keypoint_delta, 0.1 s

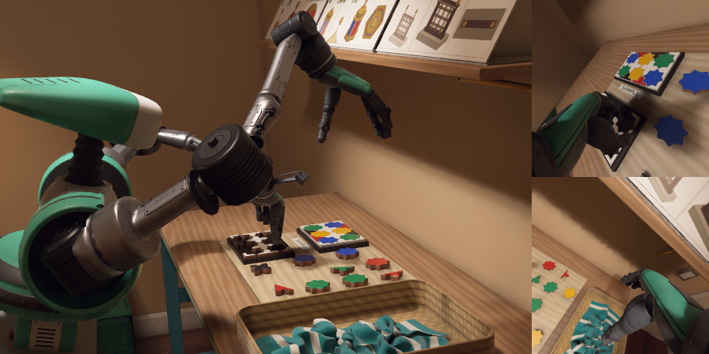R 145 248 1385, 0 100 0, 98 0 21, 96, tips 15 -12 123, 21 106 124, 4 106 125, -13 107 122, -28 104 102. L -7 566 1784, 0 100 0, -21 0 -98, 14, tips 15 -27 124, 15 -68 125, 7 -44 74, -10 -40 65, -21 -39 59. Base. Camera 636, -1 23 97, 100 6 0

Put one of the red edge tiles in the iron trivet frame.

L499499467496501506510501492t500501500i500500500m500500500r500500501l501500500 B500500500
